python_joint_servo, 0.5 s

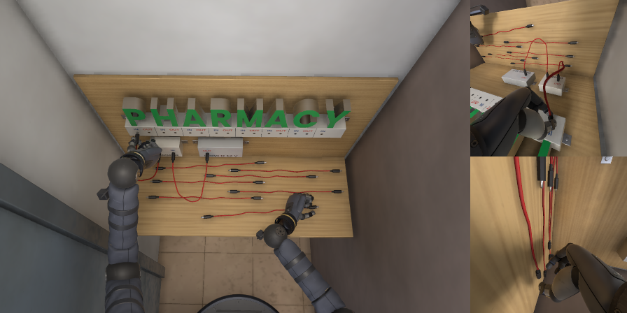R joints 13 13 -39 91 -46 -80 18, 532 -237 28, 12 -81 -57, 99 11 6, 17, tips 15 24 125, 16 69 125, 6 44 74, -10 40 66, -21 39 59. L joints 38 18 -4 104 21 -99 -124, 644 315 297, 85 40 -34, 3 61 79, 0, tips 16 -37 124, 16 -57 126, 7 -45 63, -10 -43 56, -22 -41 51. Torso joints 802. Base. Camera 190 21 1287, 39 0 -92, 2 -100 0
right.servo_j([0.225, 0.226, -0.682, 1.584, -0.803, -1.404, 0.316])
right.gripper.move(0.017)
right.move_thumb(0.015, 0.024, 0.125)
right.move_index(0.016, 0.069, 0.125)
right.move_middle(0.006, 0.044, 0.074)
right.move_ring(-0.010, 0.040, 0.066)
right.move_little(-0.021, 0.039, 0.059)
left.servo_j([0.668, 0.317, -0.066, 1.815, 0.361, -1.721, -2.172])
left.gripper.move(0.000)
left.move_thumb(0.016, -0.037, 0.124)
left.move_index(0.016, -0.057, 0.126)
left.move_middle(0.007, -0.045, 0.063)
left.move_ring(-0.010, -0.043, 0.056)
left.move_little(-0.022, -0.041, 0.051)
torso.move(0.802)
base.move(0.000, 0.000, 0.000)

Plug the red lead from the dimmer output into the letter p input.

right.servo_j([0.227, 0.225, -0.682, 1.580, -0.802, -1.403, 0.317])
right.move_index(0.015, 0.070, 0.126)
right.move_middle(0.006, 0.043, 0.074)
right.move_ring(-0.010, 0.040, 0.065)
left.servo_j([0.679, 0.316, -0.068, 1.796, 0.362, -1.712, -2.176])
left.move_thumb(0.019, -0.060, 0.114)
left.move_index(0.020, -0.035, 0.115)
left.move_ring(-0.011, -0.043, 0.055)
left.move_little(-0.021, -0.041, 0.051)
